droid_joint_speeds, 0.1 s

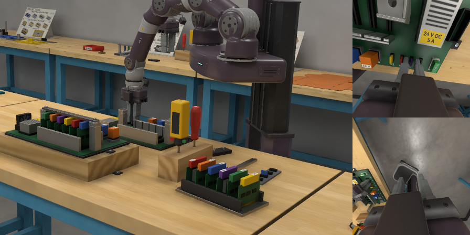R joints 72 -3 42 106 0 35 -23, 157 -477 1129, 0 0 -100, -75 -66 0, 40. L joints -51 61 25 67 0 27 92, 345 -166 894, 0 0 -100, 66 -75 0, 18. Torso joints 869. Base. Camera 624 1849 1415, -21 -95 -24, -98 21 4

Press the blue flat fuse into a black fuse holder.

[0.00, 0.00, 0.00, 0.00, 0.00, 0.00, 0.00, 0.58, 0.00, 0.00, 0.00, 0.00, 0.00, 0.00, 0.00, 0.81, 0.000, 0.000, 0.000, 0.00]
